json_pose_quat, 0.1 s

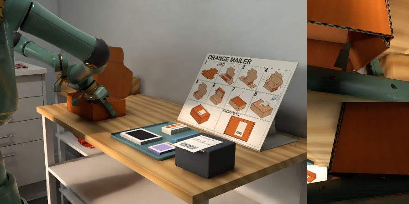R 510 -28 25, 58 -13 -81, -4 98 -19, 20. L 505 196 52, 58 9 -81, -4 100 8, 31. Base. Camera -161 -1230 375, 58 79 -22, 80 -59 0
{"right": {"position": [0.510, -0.028, 0.025], "rotation": [0.299, -0.049, 0.949, -0.086], "gripper": 0.020}, "left": {"position": [0.505, 0.196, 0.052], "rotation": [0.307, -0.007, 0.951, 0.043], "gripper": 0.031}, "base": [0.000, 0.000, 0.000]}

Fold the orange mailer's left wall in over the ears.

{"right": {"position": [0.513, -0.030, 0.016], "rotation": [0.310, -0.048, 0.945, -0.090], "gripper": 0.019}, "left": {"position": [0.505, 0.204, 0.043], "rotation": [0.302, -0.002, 0.950, 0.073], "gripper": 0.026}}
